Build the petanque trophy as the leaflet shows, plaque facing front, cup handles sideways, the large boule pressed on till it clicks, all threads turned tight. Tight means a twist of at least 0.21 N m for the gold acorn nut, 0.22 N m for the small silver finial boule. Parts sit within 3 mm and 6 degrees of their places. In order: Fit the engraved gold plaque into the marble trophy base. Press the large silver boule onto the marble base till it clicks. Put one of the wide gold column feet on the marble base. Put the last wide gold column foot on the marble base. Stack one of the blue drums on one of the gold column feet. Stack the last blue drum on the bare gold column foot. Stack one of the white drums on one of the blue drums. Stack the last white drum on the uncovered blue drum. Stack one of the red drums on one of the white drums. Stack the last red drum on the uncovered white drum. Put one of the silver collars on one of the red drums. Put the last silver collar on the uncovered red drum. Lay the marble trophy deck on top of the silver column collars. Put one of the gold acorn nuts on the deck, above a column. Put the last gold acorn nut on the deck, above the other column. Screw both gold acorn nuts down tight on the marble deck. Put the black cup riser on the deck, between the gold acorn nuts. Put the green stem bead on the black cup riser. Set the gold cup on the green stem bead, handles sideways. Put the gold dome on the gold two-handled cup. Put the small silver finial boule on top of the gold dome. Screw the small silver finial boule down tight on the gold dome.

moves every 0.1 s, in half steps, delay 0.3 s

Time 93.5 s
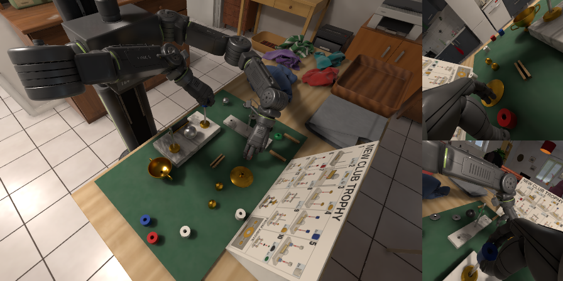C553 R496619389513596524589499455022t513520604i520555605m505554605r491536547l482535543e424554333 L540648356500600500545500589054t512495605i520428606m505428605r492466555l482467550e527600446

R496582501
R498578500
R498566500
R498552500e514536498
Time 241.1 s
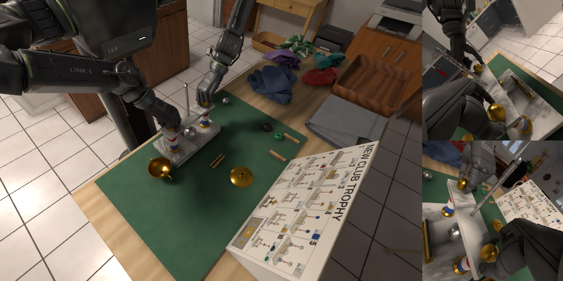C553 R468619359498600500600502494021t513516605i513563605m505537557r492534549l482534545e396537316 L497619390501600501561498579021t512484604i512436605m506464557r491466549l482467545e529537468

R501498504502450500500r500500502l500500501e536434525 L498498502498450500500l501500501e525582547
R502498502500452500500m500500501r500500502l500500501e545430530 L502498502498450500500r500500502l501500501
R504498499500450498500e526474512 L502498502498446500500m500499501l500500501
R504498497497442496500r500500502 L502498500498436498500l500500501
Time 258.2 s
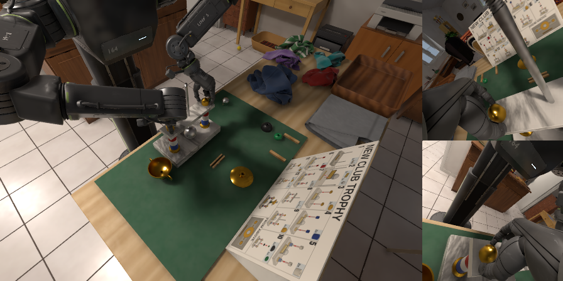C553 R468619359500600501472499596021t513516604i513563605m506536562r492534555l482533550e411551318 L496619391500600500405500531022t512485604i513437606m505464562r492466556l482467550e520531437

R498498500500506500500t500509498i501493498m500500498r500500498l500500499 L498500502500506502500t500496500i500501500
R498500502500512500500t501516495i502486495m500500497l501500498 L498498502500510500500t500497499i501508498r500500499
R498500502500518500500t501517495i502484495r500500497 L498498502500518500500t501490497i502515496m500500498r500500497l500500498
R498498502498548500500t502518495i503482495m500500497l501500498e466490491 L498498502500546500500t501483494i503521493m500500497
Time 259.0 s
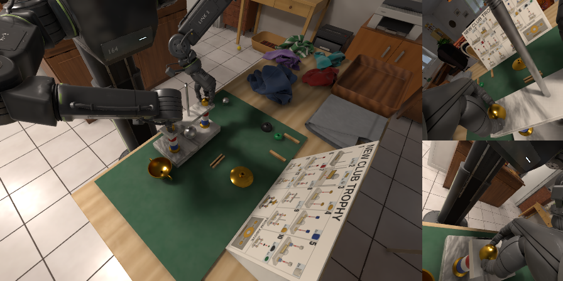C553 R468620358500600500488500599011t512523604i514557605m506536558r492534552l483533547e409551317 L496619391500600501411500545011t513477604i512444605m505464560r492466553l482467548e520528438

R498498502502618498500t504518494m500500497r500500498l500501498 L499496504496618499500r500500498e535558632
R498498502503598495500e481432511 L498498502496598501500e518538594
R496498503504584497500e500432516 L498498502496586501500i504521493m500500498r500500498l500500498e507518562
R497498505504574497500t503517495m500501499r500501499l500501499e497466508 L498498502498576502500e501500534
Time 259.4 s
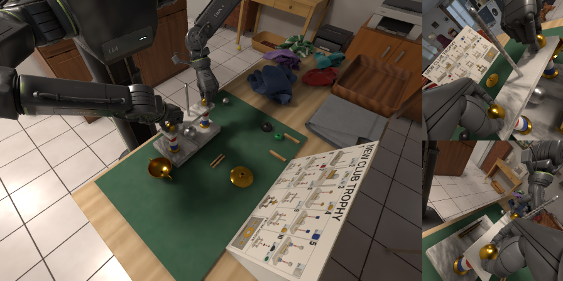C553 R468620358499600498555502584011t512523604i513556605m506536556r492533550l482533545e396545315 L496619391500600502461498592010t512476604i512443605m506464557r492466551l482467546e528534458

R497498507504564499500e485512496 L498496502498566502500
R497498507502558500500e472550486 L496498501498558502500m500499498r500499498l500499499
R499498504500554498500e469570482 L496498501498554502500e475426455
R498498502500554498500r500501499 L498496502500550500500e472430447
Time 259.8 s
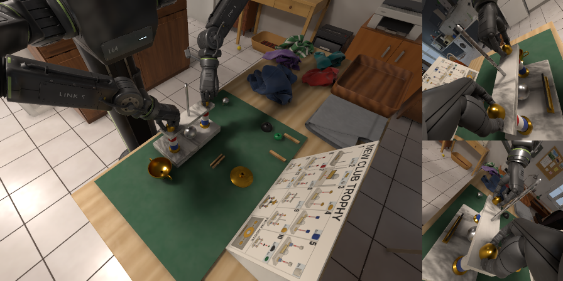C553 R468620358499600500586501551011t513523604i513557605m506537553r492534548l482535543e394536316 L496619391501600501507499600010t512476604i513443606m506463555r492466549l482467544e530538470

R498498500500556498500 L500496500500550498500t505482494r499499499l500499499
R498498502500572500500 L500498498500564498500e521566517
R498498502498592500500 L498498500500586500500
R500498502498612500500e561542503 L499498504500612502500
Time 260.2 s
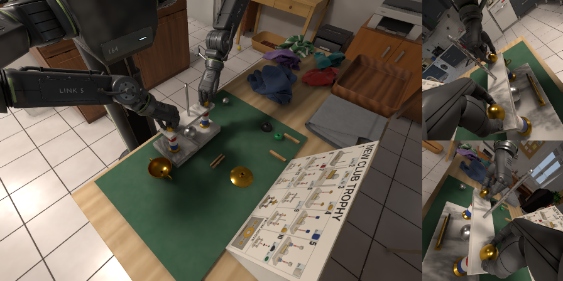C553 R468620359499600501597501525011t511523604i513556605m506537553r492535548l482535543e390544314 L496619391500600501536499593011t510477604i514444605m506463553r492465547l482466543e527530467

R500498502498630498500e601520514 L499496506499632504500i501517494r500499500
R501498504500642498500e651456537 L497496505499644504500
R501498506498648500500e691380580 L496496503499652506500e498548403
R500498502496636501500t505517494r499501499e684356603 L496496503499638504500
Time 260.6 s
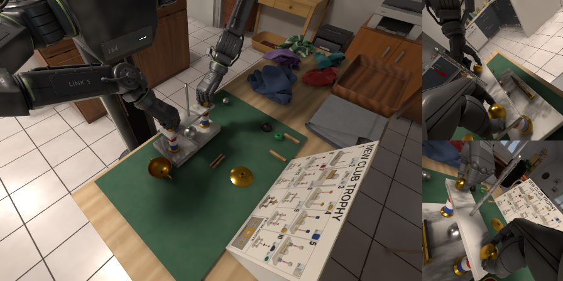C553 R468620359498600501597502477011t512524604i513557605m506537553r492535547l482535543e392551314 L496620390502600502573497568011t514478604i514444605m506463553r491465547l482465542e530541469

R498496498492596501500e630388589 L496496503499596504500
R495496497492556499500
L496496503t500481494i503519494
hold
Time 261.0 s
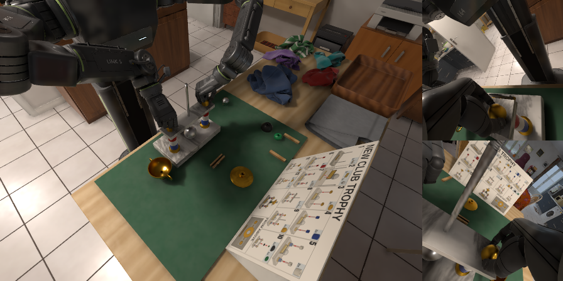C553 R469620359500600503557503418010t511524604i513557605m506537553r492536547l482535543e416539322 L496620390500600500600500499011t515477604i512444605m506463553r491464547l482465542e531550458

hold
hold
hold
hold
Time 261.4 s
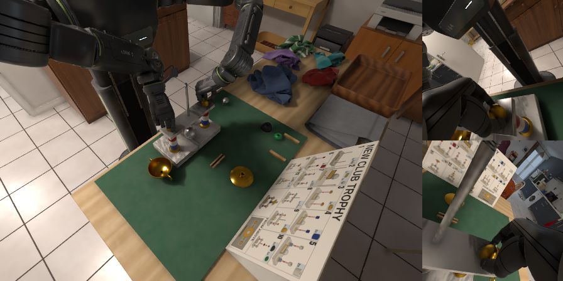C553 R468620359501600500543500410011t514523604i513556605m506537553r491536547l482535543e424532329 L496619391499600500599501485012t514478604i512445605m506463553r491464547l482465542e530551453

hold
R496496501
hold
hold
R496496501500494500500t502515496i502486496e499488504 L498496502500494500500t500483495i503516495
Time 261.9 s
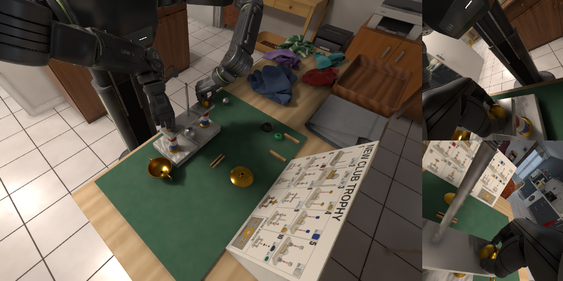C553 R468620359500600500543500410011t514523604i513556605m506537553r491536547l482535543e425532329 L496619391499600500599500485012t514478604i512445605m506463553r491464547l482465542e530551453

R498496500500484500500t500507499i500494499e495476507 L498496502500482500500t500493498i501507498
R498496500500446500500t499500500i500501500e469466494 L498498502500444498500t500501500i500499500e508490539
R496498503502404502500t500499500e424488464 L498498502500404498500
R496498503502372502500t499499500i500502500e373526431 L498498502500372498500t501502500i500499500
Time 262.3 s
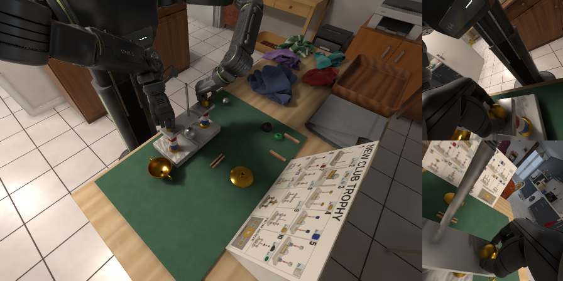C553 R468620358500600500544500410011t515523604i513556605m506537553r491536547l482535543e425532329 L496619391499600500599501486012t514478604i513444605m506463553r491464547l482465542e530551453

R494498503500358500500t499499500i500502500e343560417 L498498500500358500500t501502500i500499500
R494498499499368496500t499495500i500504500r500500501e349568431 L498498498498368502500t500504500i500496500e498458571
R495498497499384494500i500505500m500499504l500500502e376558453 L498496498496386503500t499505500i500495499m500501504r500500501l500501501
R497498496499400496500t499496500i500504500m500499506r500498505l500499503e409538473 L496496501496400503500m500501506r500502505l500502504e486434518
